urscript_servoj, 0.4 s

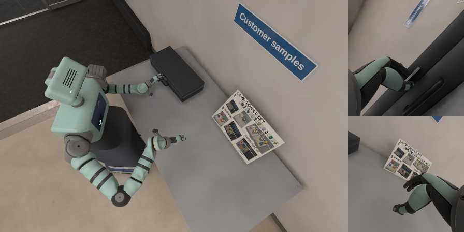R joints 64 55 -58 112 61 -69 86, 532 -96 201, 14 24 -96, 96 21 19, 50, tips 13 8 104, 18 70 105, 3 70 105. L joints -18 17 5 107 -85 -40 122, 391 469 76, 71 54 -45, -36 -26 -89, 14, tips 12 -27 105, 18 -53 105, 3 -54 106. Torso joints 294. Base. Camera 542 -421 1207, -3 43 -90, 100 4 -2
servoj([1.1172, 0.9540, -1.0194, 1.9527, 1.0645, -1.2035, 1.5073]) # right
rq_move(98) # right
set_thumb([0.013, 0.008, 0.104]) # right
set_index([0.018, 0.070, 0.105]) # right
set_middle([0.003, 0.070, 0.105]) # right
servoj([-0.3116, 0.2885, 0.0858, 1.8644, -1.4918, -0.7010, 2.1357]) # left
rq_move(211) # left
set_thumb([0.012, -0.027, 0.105]) # left
set_index([0.018, -0.053, 0.105]) # left
set_middle([0.003, -0.054, 0.106]) # left
set_torso([0.294])
set_base([0.000, 0.000, 0.0000])

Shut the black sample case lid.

servoj([1.1192, 0.9503, -1.0204, 1.9471, 1.0655, -1.2032, 1.5050]) # right
set_thumb([0.013, 0.009, 0.104]) # right
servoj([-0.3041, 0.2903, 0.0825, 1.8438, -1.5024, -0.7050, 2.1542]) # left
rq_move(255) # left
set_thumb([0.012, -0.028, 0.105]) # left
set_index([0.017, -0.050, 0.105]) # left
set_middle([0.004, -0.050, 0.105]) # left
set_base([0.000, 0.000, -0.0002])
